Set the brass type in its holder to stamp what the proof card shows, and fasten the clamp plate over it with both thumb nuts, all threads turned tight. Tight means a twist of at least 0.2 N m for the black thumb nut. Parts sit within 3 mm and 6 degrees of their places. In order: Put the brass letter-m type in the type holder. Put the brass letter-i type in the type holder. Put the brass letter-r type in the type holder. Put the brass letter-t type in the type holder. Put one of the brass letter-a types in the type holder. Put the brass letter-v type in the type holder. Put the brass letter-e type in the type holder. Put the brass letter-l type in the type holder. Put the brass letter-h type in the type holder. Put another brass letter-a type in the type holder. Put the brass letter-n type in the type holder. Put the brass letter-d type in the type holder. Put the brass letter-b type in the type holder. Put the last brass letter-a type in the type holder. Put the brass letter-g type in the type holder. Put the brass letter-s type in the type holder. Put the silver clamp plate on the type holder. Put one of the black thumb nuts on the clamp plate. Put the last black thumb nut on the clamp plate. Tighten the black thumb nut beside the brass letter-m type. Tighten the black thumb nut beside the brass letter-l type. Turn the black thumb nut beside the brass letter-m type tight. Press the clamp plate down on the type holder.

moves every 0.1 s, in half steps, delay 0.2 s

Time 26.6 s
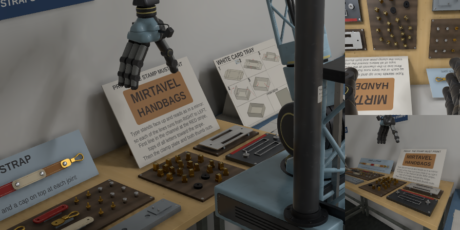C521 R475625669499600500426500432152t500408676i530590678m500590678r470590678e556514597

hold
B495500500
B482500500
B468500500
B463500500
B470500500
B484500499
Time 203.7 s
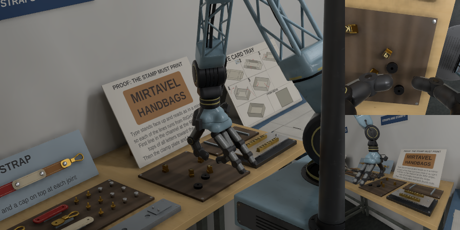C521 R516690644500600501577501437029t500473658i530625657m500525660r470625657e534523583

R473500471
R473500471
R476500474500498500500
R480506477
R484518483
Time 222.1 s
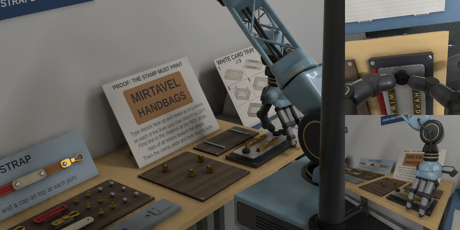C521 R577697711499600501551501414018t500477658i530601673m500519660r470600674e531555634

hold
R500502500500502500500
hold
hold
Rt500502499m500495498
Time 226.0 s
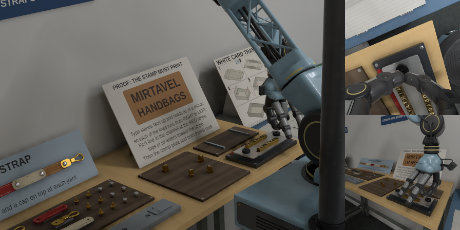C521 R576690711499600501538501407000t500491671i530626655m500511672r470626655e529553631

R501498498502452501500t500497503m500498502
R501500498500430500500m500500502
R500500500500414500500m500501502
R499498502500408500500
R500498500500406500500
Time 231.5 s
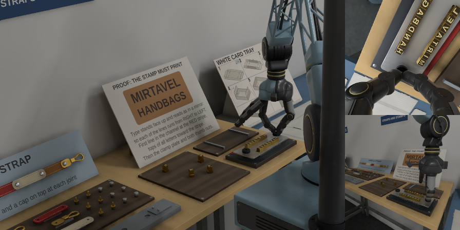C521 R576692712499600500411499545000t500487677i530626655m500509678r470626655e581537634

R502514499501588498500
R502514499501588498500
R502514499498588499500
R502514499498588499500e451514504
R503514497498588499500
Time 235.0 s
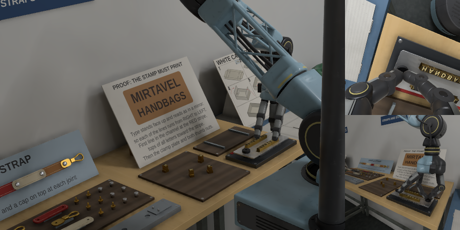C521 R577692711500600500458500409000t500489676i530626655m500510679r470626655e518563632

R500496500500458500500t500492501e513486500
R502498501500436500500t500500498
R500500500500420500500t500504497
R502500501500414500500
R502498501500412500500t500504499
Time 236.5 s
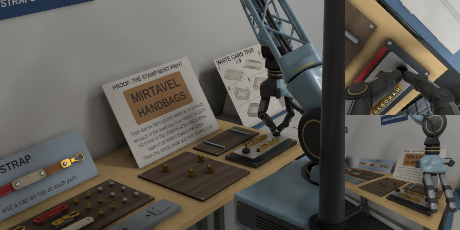C521 R577691712500600500600500509000t500487676i530626655m500510678r470626655e546544632

R500500500500414500500
R500500500500414500500
R500500500499414502500
R500500500499414502500
R500498500500414500500
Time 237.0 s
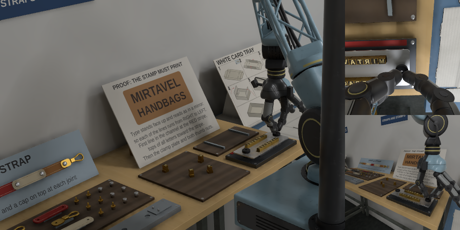C521 R577691712500600500562500578000t500487676i530626655m500510678r470626655e557540632

R500500500500414500500
R498500499499414502500
R500500500499414502500
R500500500500414500500e535494500
R498500499500414500500
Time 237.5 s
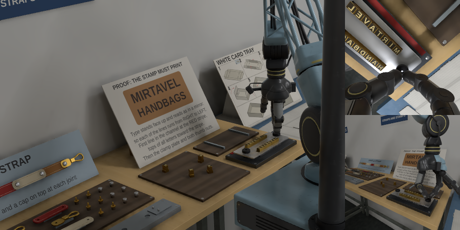C521 R577691712500600500486500599000t500487676i530626655m500510678r470626655e569538633

R498500499499412502500
R502500501499412502500
R502500499500414500500
R499500498500414500500
R498500499500414500500
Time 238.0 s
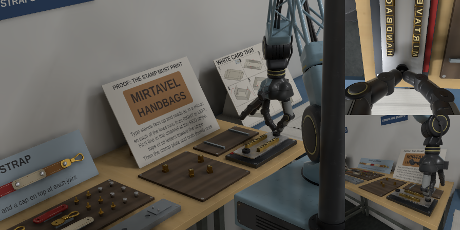C521 R577691712500600500423500564000t500487676i530626655m500510678r470626655e577537633

R500500500499414502500
R500500500499414502500
R501500498500414500500
R501500498500414500500
R500500500500414500500e533504502
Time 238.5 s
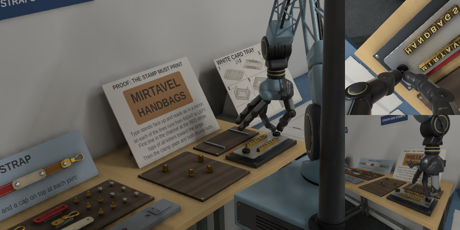C521 R577691712500600500401500488000t500487676i530626655m500510678r470626655e588537634

R500500500499414502500
R498500499499414502500
R502500499500414500500
R502500501500418500500
R500500500500434500500
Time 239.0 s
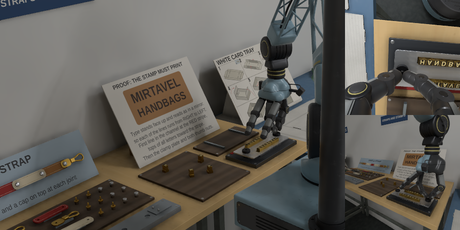C521 R577691712500600500447500415000t500487676i530626655m500510678r470626655e600539634

R500500500500456500500
R501500498500478500500
R498500499
hold
hold
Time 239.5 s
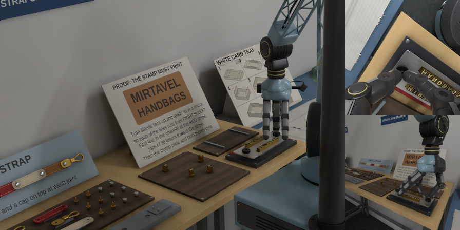C521 R577691712500600500481500402000t500487676i530626655m500510678r470626655e605540635

R500510500499502502500
R501516498501506502500
R500514500502520501500
R500512500500538500500m500502501
R499512502500560500500m500504503
R501510502500578500500t500501500
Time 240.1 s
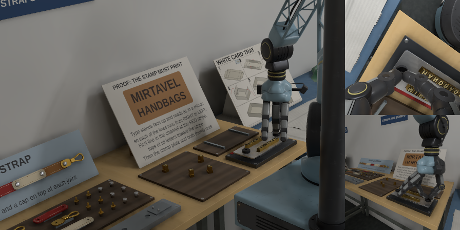C521 R577692711499600501471501404000t500487676i530626655m500509677r470626655e604540635

R499510502500588500500
R499512502500590500500
R501512502498588499500
R501512502498588499500
R502512501501588498500
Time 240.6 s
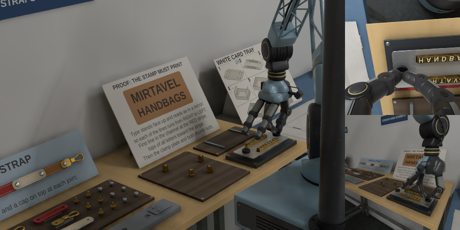C521 R577692712499600501414499448000t500487676i530626655m500509677r470626655e594538635

R500512500501590498500
R500512500501590498500
R502512501498588499500
R502512501498588499500m500505503
R502512501499588498500
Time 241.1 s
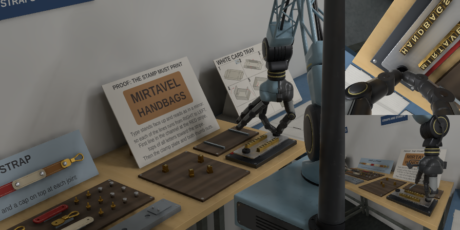C521 R576692712499600501404499527000t500487676i530626655m500509677r470626655e583538634

R502512501501588498500t500501499
R502512501501590498500m500506503
R502512499498590499500e449510503
R502512499498588499500m500507504
R501512498498588499500t500501500
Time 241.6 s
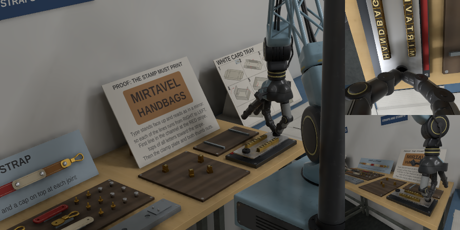C521 R577692712499600501454499589000t500487676i530626655m500509677r470626655e572538634

R501510498498588499500
R501512498498588499500
R501512498499588498500
R501512498499588498500m500508504
R501512498498590499500
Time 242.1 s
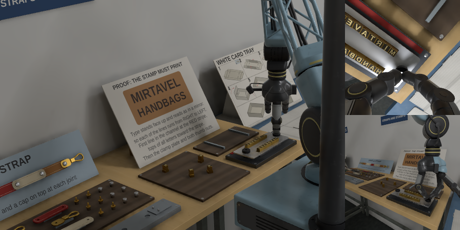C521 R577692712499600501532500595000t500487676i530626655m500509677r470626655e560540633

R501512498498590499500t500501500m500509504
R501512498498588499500
R499512498498588499500m500510504
R499512498500588500500
R501512498500588500500
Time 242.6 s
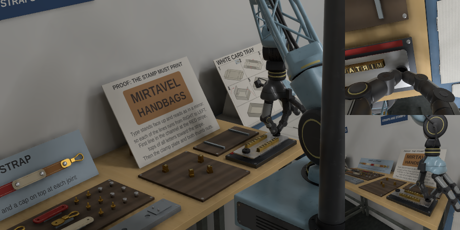C521 R577693712499600501591500541000t500487676i530626655m500509677r470626655e549544633

R501512498498588499500m500509504
R498512499498588499500t500501499m500508504
R498512499498590499500
R498512499500590500500m500507504e451534504
R500512500500588500500m500506504e451534504
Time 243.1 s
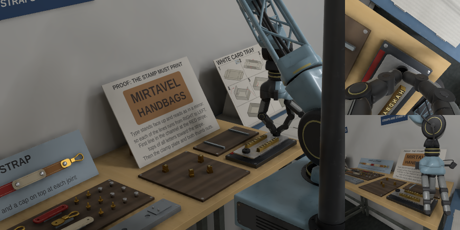C521 R577693712499600501593501462000t500487676i530626655m500510677r470626655e537549632

R499512498500588500500t500501500m500505503e455534503
R498512499500588500500e457534504
R498512499500588500500e457536504
R498512499499588502500m500504503e459538504
R498512499499588502500t500501500e461540505
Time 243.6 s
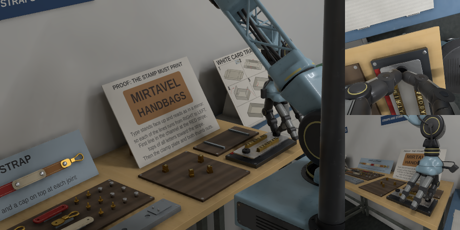C521 R577693711500600501536501407000t500487676i530626655m500509676r470626655e525557632

R498512501498586499500m500503503e463538504
R498512501498572499500e470532503
R498512501500552500500
R498512501500528500500
Rm500504503
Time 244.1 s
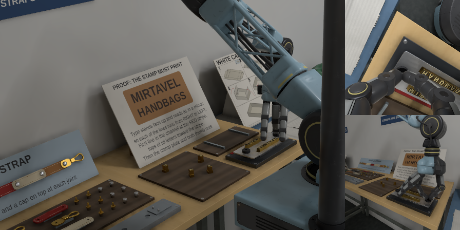C521 R577693711499600500465500406000t500487676i530626655m500509677r470626655e517565632

hold
hold
R498504501
R498496501502496501500
R498492499502482501500m500502501
R498492499500464500500m500502501
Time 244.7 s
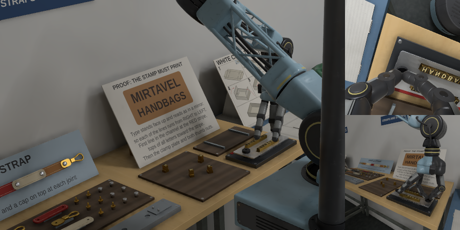C521 R577693711499600500458499409000t500487676i530626655m500509677r470626655e517565632

R502496501500440500500m500500499
R502500501500422500500
R501500498500414500500e534470500
R500498500502412501500m500499500
R499500502502412501500
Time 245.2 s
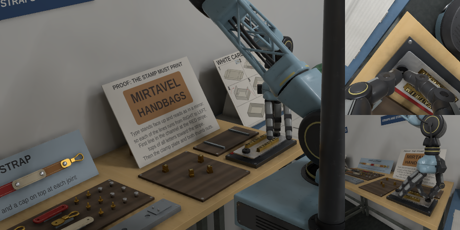C521 R577692711499600500507500400000t500488676i530626655m500511678r470626655e524558631

R502500501500414500500
R500500500500414500500
R498498499500414500500
R500498500500414500500e537478501
R499500502500414500500
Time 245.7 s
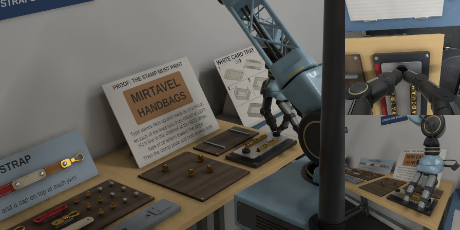C521 R577692712499600500572501431000t500488676i530626655m500510678r470626655e533551632

R500502500499414502500
R500500500501414502500
R500498500502414501500
R500498500500412500500
R500500500500412500500
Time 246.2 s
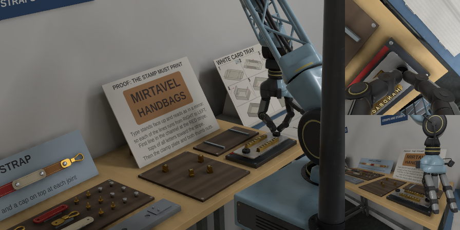C521 R577691712499600500599501513000t500488676i530626655m500510678r470626655e547544632

R502500501500414500500
R500500500500414500500
R498500499500414500500
R500500500499414502500e537490501
R500498500499414502500
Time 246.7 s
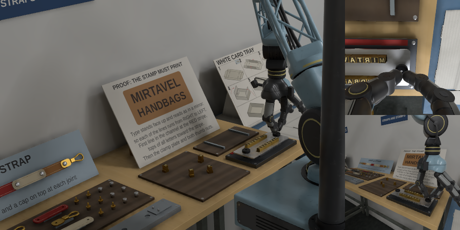C521 R577691712500600500558500581000t500488676i530626655m500510678r470626655e558540632

R498500499500414500500
R498500499502414501500
R500500500502414501500
R500500500500414500500
R500500500500414500500
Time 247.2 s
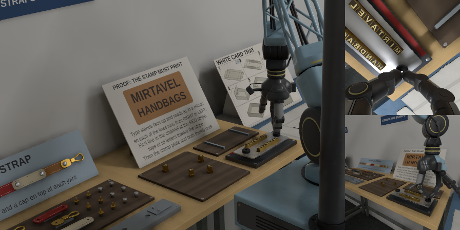C521 R577691712500600500489499599000t500488676i530626655m500510678r470626655e566538632

R500500500500414500500
R501500498500414500500
R498500499499412502500
R500500500499412502500
R502500499500414500500
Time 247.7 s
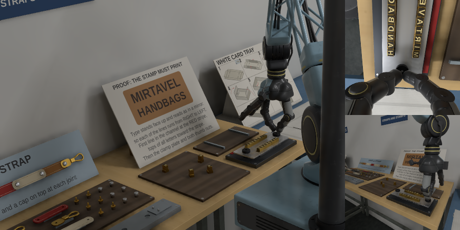C521 R577691712500600501416499554000t500488676i530626655m500510678r470626655e580537633

R501500498500414500500
R498500499500414500500
R500500500500414500500
R501500498500414500500
R501500498500414500500
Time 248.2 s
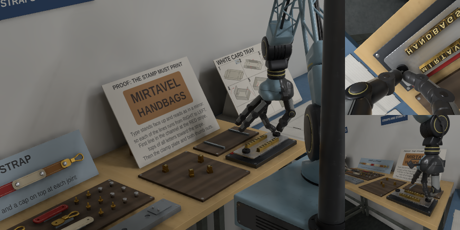C521 R577691712500600500403500475000t500488676i530626655m500510678r470626655e590537634

R500500500499414502500
R500500500499414502500e537506503
R502500501502416501500
R500500500502432501500
R500500500500452500500
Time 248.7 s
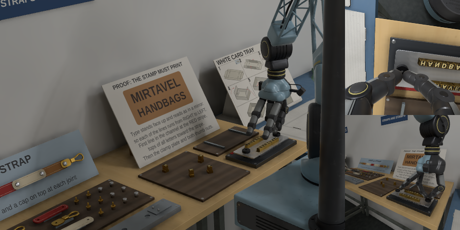C521 R577691712500600500451500413000t500488676i530626655m500510678r470626655e600539634

R500500500500474500500
hold
hold
hold
R500510500
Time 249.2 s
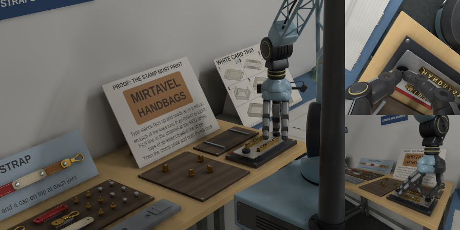C521 R577691712500600501480501402000t500488676i530626655m500510678r470626655e604539634

R500516500500502500500
R500514500500518500500
R500512500500538500500t500499500m500501501
R499512502500560500500m500502503
R499512502500578500500m500503503
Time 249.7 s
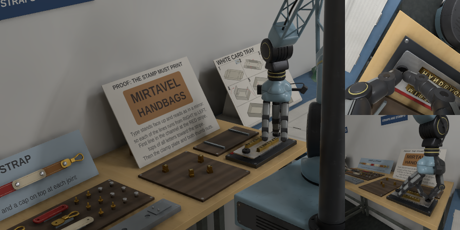C521 R577692711499600501471500404000t500487676i530626655m500509677r470626655e602540635

R499512502500588500500
R501512502500590500500t500501500
R501512502500590500500m500504503
R501512502501588498500m500505503
R501512502499588498500t500502499
